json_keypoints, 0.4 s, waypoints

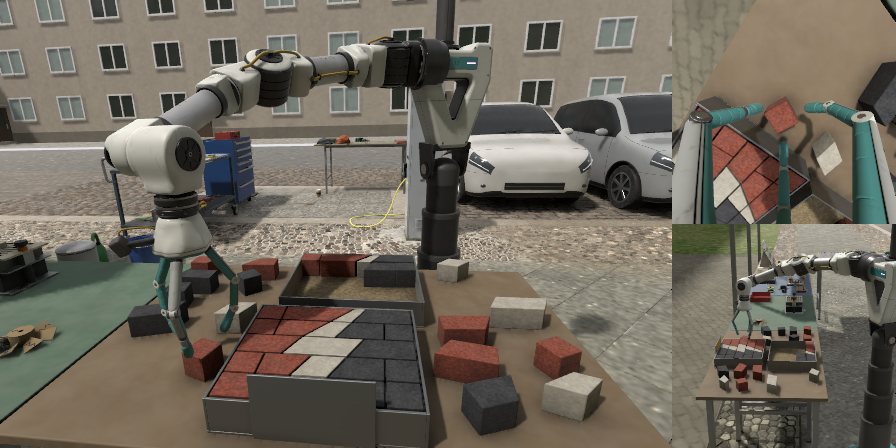R 461 -737 69, 0 0 -100, -98 21 0, 72, tips 0 -43 199, 37 21 199, -37 21 199. Base. Camera 1026 -657 404, -92 26 -28, 28 96 -2
{"arm": {"points": [460.3, -737.3, 189.1, 505.9, -747.0, 69.3, 415.7, -727.2, 68.9], "thumb": [0.0, -42.8, 199.4], "index": [36.9, 20.7, 199.0], "middle": [-37.1, 20.9, 199.1]}, "base": [0.0, 0.0, 0.000]}

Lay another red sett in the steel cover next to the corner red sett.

{"arm": {"points": [458.6, -738.6, 169.6, 500.2, -747.3, 49.7, 418.0, -729.3, 49.4], "thumb": [0.0, -37.8, 199.4], "index": [32.9, 18.7, 199.0], "middle": [-33.1, 18.9, 199.1]}, "base": [-0.2, -0.1, 0.000]}
